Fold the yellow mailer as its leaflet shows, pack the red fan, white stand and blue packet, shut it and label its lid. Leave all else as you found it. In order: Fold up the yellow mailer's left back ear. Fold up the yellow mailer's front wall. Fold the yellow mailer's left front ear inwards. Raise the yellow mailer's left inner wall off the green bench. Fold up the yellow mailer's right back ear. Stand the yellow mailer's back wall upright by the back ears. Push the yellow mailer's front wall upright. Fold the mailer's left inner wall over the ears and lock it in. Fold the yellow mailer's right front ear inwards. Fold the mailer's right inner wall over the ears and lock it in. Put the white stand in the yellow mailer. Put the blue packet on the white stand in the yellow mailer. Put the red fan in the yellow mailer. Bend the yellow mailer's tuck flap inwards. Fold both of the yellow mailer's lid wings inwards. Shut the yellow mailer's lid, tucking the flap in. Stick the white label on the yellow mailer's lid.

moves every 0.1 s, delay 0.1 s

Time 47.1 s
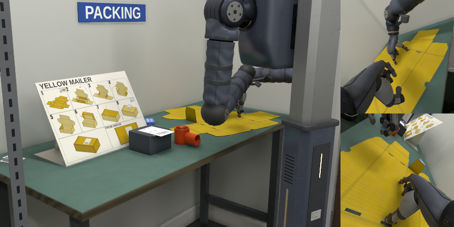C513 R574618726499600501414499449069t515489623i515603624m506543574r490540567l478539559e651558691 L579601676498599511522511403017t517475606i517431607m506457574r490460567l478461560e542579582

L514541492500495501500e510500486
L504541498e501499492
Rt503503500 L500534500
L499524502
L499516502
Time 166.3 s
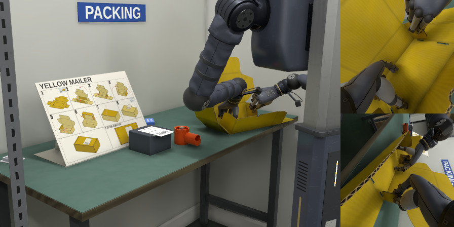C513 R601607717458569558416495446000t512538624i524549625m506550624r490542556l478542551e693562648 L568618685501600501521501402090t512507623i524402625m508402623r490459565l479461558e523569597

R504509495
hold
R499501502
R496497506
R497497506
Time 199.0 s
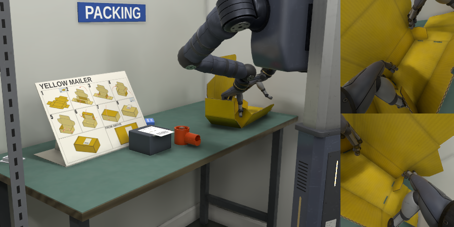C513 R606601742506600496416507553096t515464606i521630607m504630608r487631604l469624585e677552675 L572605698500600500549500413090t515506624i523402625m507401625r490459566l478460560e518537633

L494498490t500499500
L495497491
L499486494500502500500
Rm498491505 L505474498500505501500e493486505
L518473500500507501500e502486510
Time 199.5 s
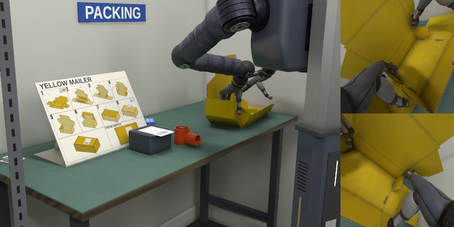C513 R605601742506600496416507553096t515464606i521630607m504630608r487631604l469624585e677552675 L571598693500600501546501411089t515505624i523402625m507401625r490459566l478460560e512534632

L531480500501509501500e513492512
L543491501503509501500e525499513
L547502503504509502500
L538514503503507501500e531519502
L525523504502504501500e523529491
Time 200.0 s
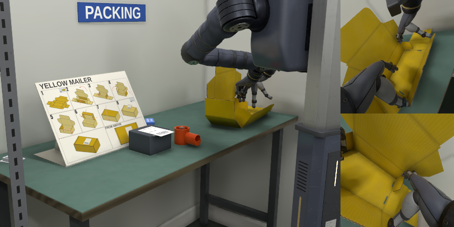C513 R606601743506600496416507553096t515464606i521630607m504630608r487631604l469624585e677552675 L591595693498600506532506405089t515505624i523402625m507401625r490459566l478460560e525536637

L510528504501502500500e515530486
L500527505e508525485
L492516507i500499500e500517487
L487503510
L484496511
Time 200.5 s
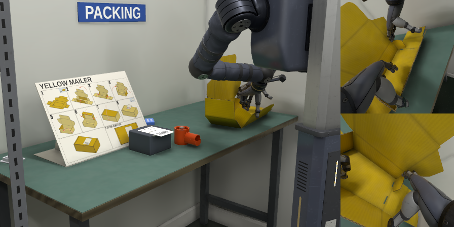C513 R605601742506600496416507553096t515464606i521630607m504630608r487631604l469624585e677552675 L591604696498600507530507405089t515505624i523401625m507401625r490459566l478460560e529546631

R503511499497500496500 L484495511
R503514499499500499500 L485496510
R503517499501501503500 L487497510
R503518498502501505500 L493498507t500499501
R503518498501500504500m500492505 L497500503
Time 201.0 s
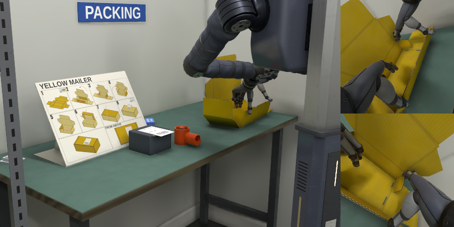C513 R605603743498600502416497554096t515464606i521630607m503631608r487631604l469624585e680554671 L584602701498600507530507405091t515507624i523400625m507401625r490459566l478460560e524544631

R502515499499500500500
hold
Lt500498500
hold
Rm500490506 Lt500498500
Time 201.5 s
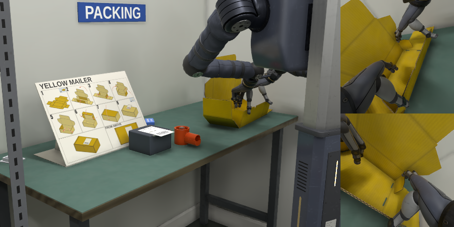C513 R606604743494600505416493554096t515464606i521630607m504631608r487631604l469624585e681555670 L584602701498600507530507405090t515505624i523401625m507401625r490459566l478460560e524544631

hold
L499502502
L499502503
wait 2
Lt499499500
Rm500489506
Rt506505508
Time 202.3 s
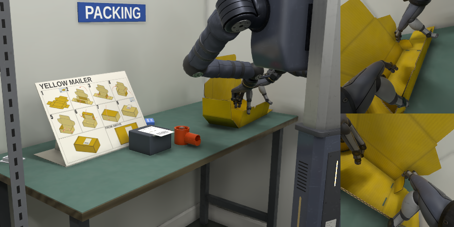C513 R606604743494600505416492554096t515464606i521630607m504631608r487631604l469624585e681555670 L584602701498600507530507405089t515505624i523401625m507401625r490459566l478460560e524544631

Rt508516514
Rt508520514
Rt508535513 Lt500501500
Rt508540509
Rt507537504
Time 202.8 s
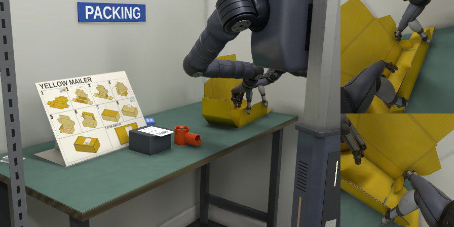C513 R606604743494600504416493554096t528502626i521630607m504632608r487631604l469624585e681555670 L584602701498600507530507405090t514505624i523401625m507401625r490459566l478460560e524544631

Rt505517501m500489506
Rt503494499
Rt503495500
Rt502481497
Rt503484497
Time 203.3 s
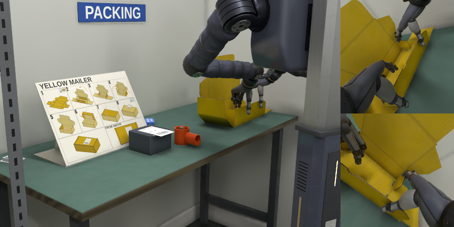C513 R606604743494600504416493554096t533501625i521630607m504631608r487631604l469624585e681555670 L584602701498600507530507405090t514506624i523401625m507401625r490459566l478460560e524544631

Rt503484496
Rt503491496
Rt494497498
Rt490499500
Rt498497499
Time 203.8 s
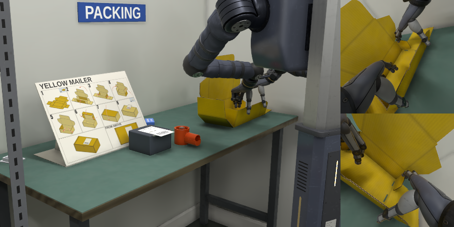C513 R606604743494600504416493554096t531485621i521630607m504631608r487631604l469624585e681555670 L584602701498600507530507405090t514506624i523401625m507401625r490459566l478460560e524544631

Rt505497499
L500496501t501493500i500507500m500507500
R501509499t507500499 L500483501t501488500i500512500m500512500
R500508499t508501499 L496471500500502500500t500488500i500512500m500512500
Rt505501500 L488465499502507500500t500492500i500504500m500504500l501500499e475482501
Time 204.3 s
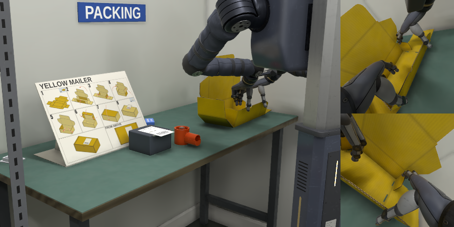C513 R605604743494600504416493554096t539481619i521630607m504631608r487631604l469624585e681555670 L584595701498600507529507405068t515495624i523412625m506412625r490459566l478460560e522542632

R500508499t499502501 L480466497504512501500t500499500i500501500m500501500l500501500e464479495
R500507499t496501501 L475473495505515501500t500489500i500506500m500506500r500500499l500500499e459482488
R500507499t497502501 L474481493505517500500t499500500i500501500m500502500r500501500l500500501e458484482
L473485492506517500500t500502500i501500500e458484477
Rt500502500m500491505 L472487489506517500500i500498500r500500501
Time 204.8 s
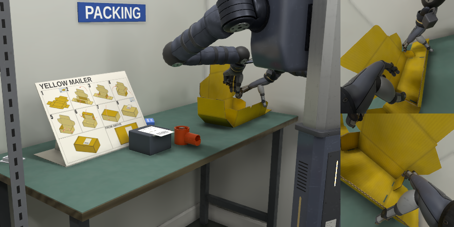C513 R605604743495600504416494554096t538483619i521630607m504630609r487631604l469624585e680554670 L571581698500598518502518402060t515490625i524415625m506415625r490460566l479461560e501532625

L470490483506517499500
Rt500501500 L468493478507516498500
Rm499492505 L467497471508515498500l500500499e461488449
L466501465508515498500e464487442
L466502463509515497500e469487437
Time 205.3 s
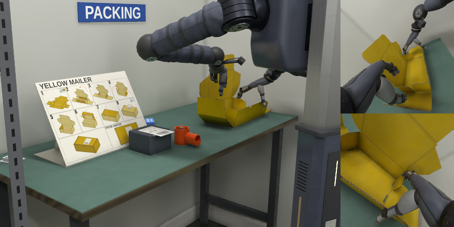C513 R605604743495600504416494554096t539483619i521630607m503630609r487631604l469624585e680554670 L554577684509595530473532409062t515492625i523414625m506415625r490460566l478461560e479525599

L466505463510512496500
L467512463511506496500
L472516466512501496500
L482517474509498496500
L488516483507496497500
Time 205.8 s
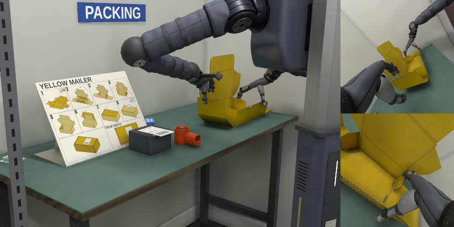C513 R605604743495600504416494554096t538483619i521630607m503630609r487631604l469624585e680555670 L539582665519586547467551420062t515492625i523414625m506415625r490460566l478461559e475529564

Rt499499500 L491515488507495497500
R501508500t497495499 L492516489507496497500
Rt494494499 L495522493507497497500
Rt496497500 L498529498507497497500
L499532500507497498500
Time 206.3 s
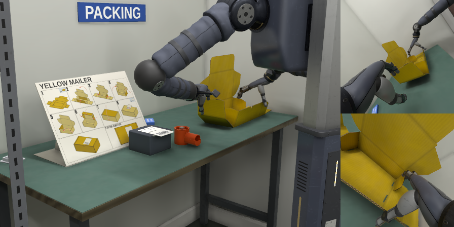C513 R605604743495600504416494554096t533478618i521630607m503629609r487631604l469624585e680555670 L536592661520578560475563426062t515492625i523414625m507415625r490460566l478461559e491549544

L500531502506498498500e567547478
Rt499502501 L501526503504499499500e556535490
Rt499503501 L501515503502499499500e530518498
Rt498503501 Le508505500
Rt498503501 L500500502500500500500
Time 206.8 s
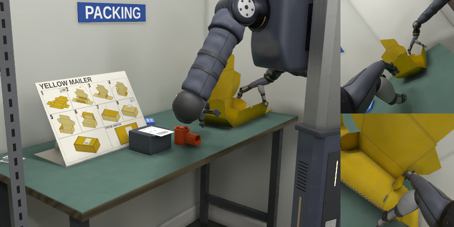C513 R605604743495600504416494554096t533479619i521630607m503630609r487631604l469624585e680554670 L536603662521573565478568430062t515492625i523414625m506415625r490460566l478461559e514564538

hold
hold
R500508500 L507498509
Rt499501501 L515495517
R499507501 L517493520
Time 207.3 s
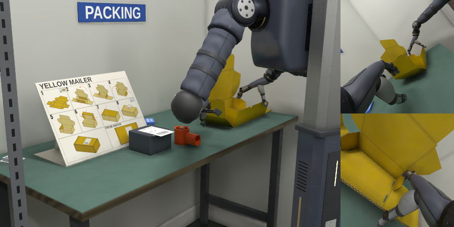C513 R605604743495600504416494554096t532480619i521630607m503629609r487631604l469624585e680554670 L540601665521573565478568430062t515492625i523414625m506415625r490460566l478461559e511564542

R499507501 L514494518
R499506501 L508497511
R499506500
hold
Rt497499500
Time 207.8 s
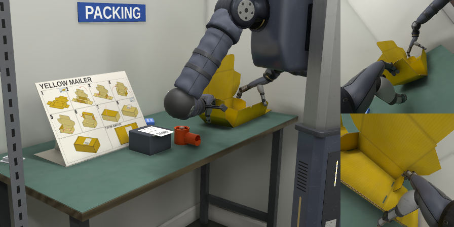C513 R604603743495600503416494554096t531480619i521630607m503627610r487631604l469624585e680554671 L544600669521573565478568430062t515492625i523414625m506415625r490460566l478461559e507563548

Rt494498499
Rt492500500
R500507500t494502501
Rt497504502
Rt501501501m500497502
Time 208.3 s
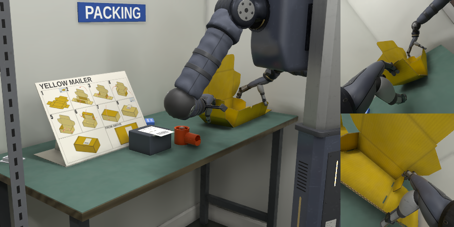C513 R604603743495600503416494554096t524479619i521630607m503627610r487631604l469624585e680554671 L544600669521573565478568430062t515492625i523414625m506415625r490460566l478461559e507564547

Rt502499499m500500501l500501500
Rt502496498m500502499l500501498
Rt500495498m500501499l499502497
Rt500495497l500501499
Rt499493495l500500501
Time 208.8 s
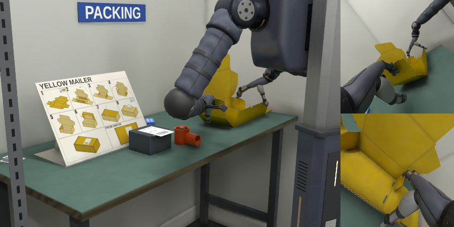C513 R604604743496600503416495554096t525473617i521630607m503634606r487631604l469626582e679554671 L544600670521573565478568430062t515492625i523414625m506415625r490460566l478461559e507564547

Rt495489488m501495503l500500501
Rt497491490
Rt494495494m502494504
Rt494499499m502493505
hold
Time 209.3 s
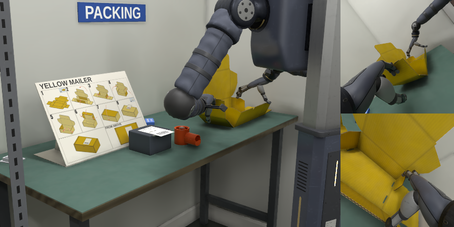C513 R604604743496600503416495554096t518463606i521630607m504634606r487631604l469625583e679554671 L543600670521573565478568430062t515492625i523414625m506415625r490460566l478461559e507564547

Rt497501500m501492505
Rm501491505
Rm500491505 L503499503
L508496511501500500500
Rm500492505 L512492518502500500500
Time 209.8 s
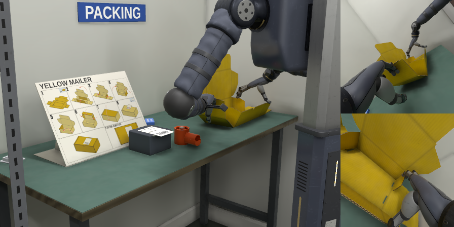C513 R604603743496600503416495554096t515464606i521630607m504631607r487631604l469625583e679554671 L545599671521573565478569431062t515492625i523414625m506415625r490460566l478461559e507564550

L515491521502501499500
L516492522501502499500
L516493523501504500500
R501508498498500499500 L515495524501506500500
R502511496499501500500 L515497525500507499500i501500500
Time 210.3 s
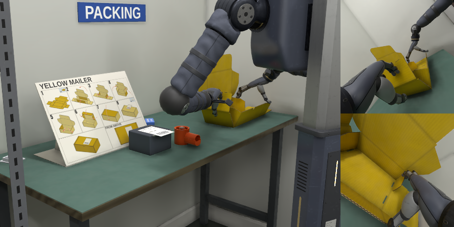C513 R604604743495600503416494554096t515464606i521630607m504630608r487631604l469625583e680554671 L554595683525571566475571434062t515492625i523415625m506415625r490460566l478461559e503564565

R503513493500504501500m500494504 L514499524500507500500
R500513492500508500500 L513500521500507500500
R496511492500510500500m500494504 L510501516500505500500
R494511493500511500500 L505501509
R493512493500511501500
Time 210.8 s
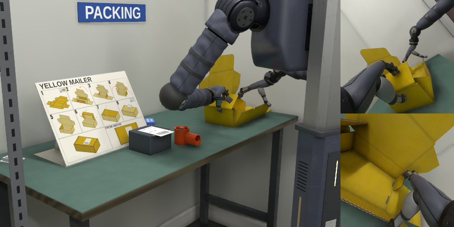C513 R604605740491599509425488565096t512463605i521630607m505630609r487631604l469625583e681558665 L560594693531570564468571437062t515492625i524415625m506415625r490460566l478461559e503564577

R491513493501511502500t504501501m499493504
R491513494502511502500
R492514496503510503500t505501502
R493515497503508504500t505501502m500493503 Li499500500
R495509499505507505500t502500501m500500499 L500501501
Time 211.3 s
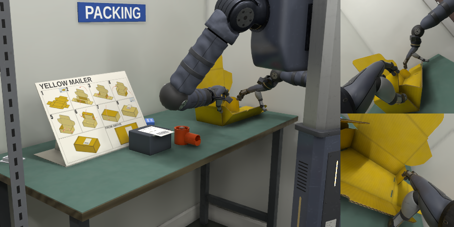C513 R600610738488598515438480576096t517464607i521630607m504624612r487631604l469625583e677566656 L560595693532570564469571437063t515492625i524414625m506414625r490460566l478461559e503564577

R496505499505505504500t499500500m500505497
Rm500506497
Rt499500499
Rt499500499
hold
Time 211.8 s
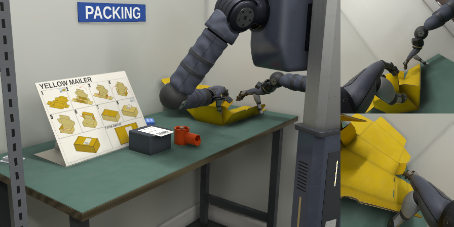C513 R599611738485597520442475578096t515463606i521630607m504630609r487631604l469625583e676568653 L560595693531570564469571437063t515492625i523414625m506414625r490460566l478461559e503564577

hold
hold
R500499498
R501498497 L501500499
R501498497 L501499499
Lm500500501
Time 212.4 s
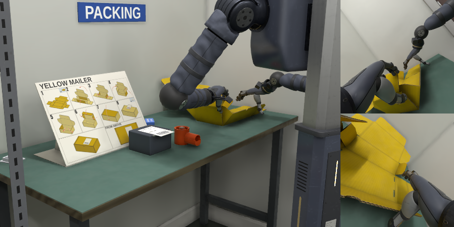C513 R599610737485597520442475578096t515464606i521630607m504630609r487631604l469625583e676568652 L560594693532570564469571437063t515492625i523414625m506414625r490460566l478461559e503564577

hold
hold
L497489494499497505500t500494500i501506500m500507500
L493477487498493509500t500489500i501512500m500512500
L489470482498490512500t500489500i500512500m500513499
